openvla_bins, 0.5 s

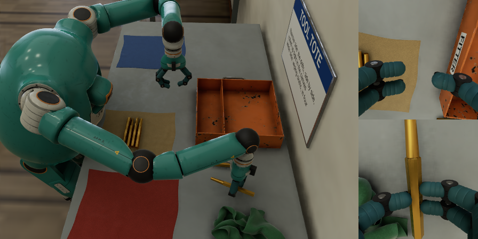R 187 224 1155, -1 70 71, 43 -64 64, 8, tips 0 -16 130, 12 10 130, -12 10 130. L -21 -129 1347, 0 70 71, 100 -3 3, 28, tips 0 24 130, 12 -22 131, -12 -22 131. Base. Camera 1022, 0 -70 -71

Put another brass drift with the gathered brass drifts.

114 123 133 128 136 135 0 128 128 128 128 128 128 128 128 128 128 128 128 128 128 128 58 128 128 128 128 128 128 128 128 128 128 128 128
